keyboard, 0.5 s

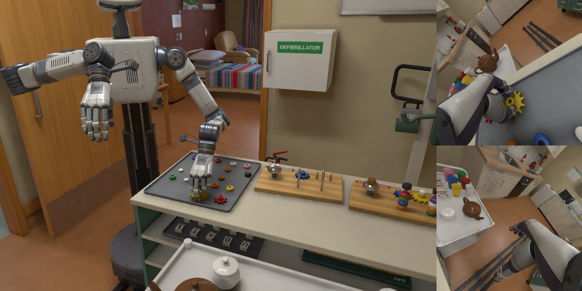R -332 311 874, 0 100 0, 12 0 -99, 96, tips 15 -12 123, 21 106 124, 4 106 125, -13 107 122, -28 104 102. L -85 609 1022, 0 100 0, 28 0 96, 16, tips 15 -33 123, 24 -62 124, 6 -64 124, -10 -40 63, -21 -39 57. Base. Camera 640, -1 39 92, 100 2 0

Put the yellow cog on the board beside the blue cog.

L> d75 r49 w15 q8 x15 thumb 0 0 1 ring 0 -1 -3 little -1 -1 -2
